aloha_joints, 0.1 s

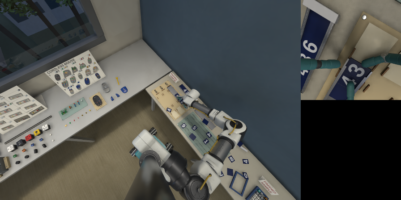R joints 82 10 -121 90 72 -49 -79, 560 97 -10, 12 15 -98, -98 20 -9, 46, tips 0 -29 167, 26 15 168, -26 14 167. Torso joints 453. Base. Camera 21 34 1144, 26 25 -93, 69 -72 0
[1.424, 0.168, -2.106, 1.563, 1.251, -0.863, -1.376, 0.26, 0.000, -0.029, 0.167, 0.026, 0.015, 0.168, -0.026, 0.014, 0.167, 0.453, 0.000, 0.000, 0.000]

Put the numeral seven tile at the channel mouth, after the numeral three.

[1.418, 0.145, -2.100, 1.539, 1.259, -0.868, -1.378, 0.26, 0.000, -0.028, 0.167, 0.026, 0.014, 0.167, -0.026, 0.014, 0.167, 0.453, 0.000, 0.000, 0.000]
